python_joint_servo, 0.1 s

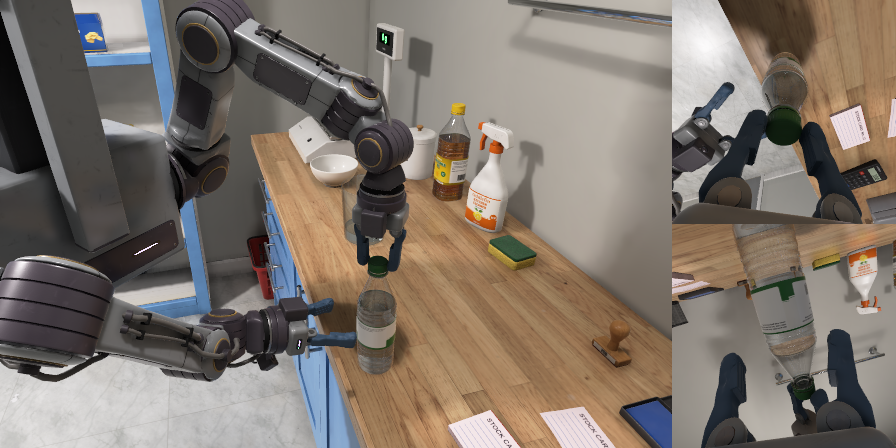R joints 105 -12 42 101 -27 48 -67, 362 190 124, 52 83 -21, -85 53 0, 72. L joints 157 -8 -17 104 -23 -53 -71, 396 252 224, 1 0 -100, 98 22 1, 30. Torso joints 621. Base. Camera 669 -271 618, -48 72 -50, 83 56 0
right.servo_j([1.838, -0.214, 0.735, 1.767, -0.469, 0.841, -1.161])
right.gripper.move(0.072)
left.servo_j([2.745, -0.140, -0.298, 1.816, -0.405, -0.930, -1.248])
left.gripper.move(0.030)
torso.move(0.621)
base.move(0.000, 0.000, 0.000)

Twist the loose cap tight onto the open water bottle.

right.servo_j([1.766, -0.235, 0.773, 1.644, -0.409, 0.771, -1.159])
left.servo_j([2.735, -0.146, -0.274, 1.825, -0.390, -0.909, -1.237])
left.gripper.move(0.000)
torso.move(0.622)
